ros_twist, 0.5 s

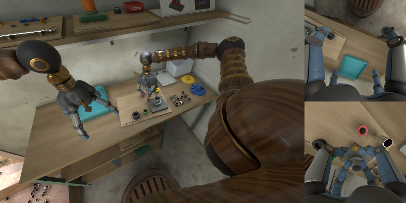R 658 -286 135, 0 0 -100, -22 -98 0, 48, tips 0 -36 179, 32 0 178, 0 32 179, -32 0 178. L 483 79 327, 2 -6 -100, -91 42 -4, 195, tips 0 110 179, 110 0 179, 0 -110 179, -110 0 179. Camera 105 -36 756, 56 -29 -77, -46 -89 0

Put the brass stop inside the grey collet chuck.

right_twist: {linear: {x: -0.002, y: 0.000, z: -0.008}, angular: {x: 0.00, y: 0.00, z: 0.00}}
right_gripper: {position: 0.045}
right_thumb: {thumb_x: 0.000, thumb_y: 0.002, thumb_z: 0.001}
right_index: {index_x: 0.004, index_y: 0.000, index_z: 0.002}
right_middle: {middle_x: 0.000, middle_y: 0.004, middle_z: 0.002}
right_ring: {ring_x: -0.004, ring_y: 0.000, ring_z: 0.002}
left_twist: {linear: {x: 0.000, y: 0.000, z: 0.000}, angular: {x: 0.00, y: 0.00, z: 0.00}}
left_gripper: {position: 0.195}
left_thumb: {thumb_x: 0.000, thumb_y: 0.000, thumb_z: 0.000}
left_index: {index_x: 0.000, index_y: 0.000, index_z: 0.000}
left_middle: {middle_x: 0.000, middle_y: 0.000, middle_z: 0.000}
left_ring: {ring_x: 0.000, ring_y: 0.000, ring_z: 0.000}
